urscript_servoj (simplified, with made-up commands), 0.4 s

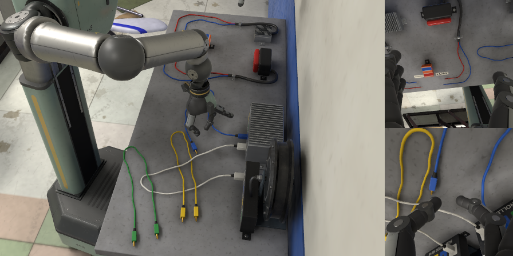R joints 106 19 -117 104 -68 4 115, 514 -88 926, 9 -5 -99, 52 86 1, 20, tips 0 -20 145, 23 103 129, 0 18 147, -23 103 129. L joints -30 143 38 96 -79 43 -138, 520 327 1192, 0 0 -100, 0 -100 0, 126, tips 0 76 145, 23 -74 147, 0 -74 147, -23 -74 147. Torso joints 746. Base. Camera 797 -948 1899, -23 64 -73, 94 35 1
right: servoj([1.8584, 0.3321, -2.0344, 1.8211, -1.1872, 0.0777, 2.0029])
right: rq_move(214)
right: set_thumb([0.000, -0.020, 0.145])
right: set_index([0.023, 0.103, 0.129])
right: set_middle([0.000, 0.018, 0.147])
right: set_ring([-0.023, 0.103, 0.129])
left: servoj([-0.5161, 2.5038, 0.6700, 1.6804, -1.3735, 0.7574, -2.4021])
left: rq_move(0)
left: set_thumb([0.000, 0.076, 0.145])
left: set_index([0.023, -0.074, 0.147])
left: set_middle([0.000, -0.074, 0.147])
left: set_ring([-0.023, -0.074, 0.147])
set_torso([0.746])
set_base([0.000, 0.000, 0.0000])

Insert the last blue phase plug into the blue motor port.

right: servoj([1.8174, 0.3464, -2.0401, 1.8960, -1.2145, 0.0387, 2.3123])
right: rq_move(215)
set_base([0.000, 0.000, -0.0001])
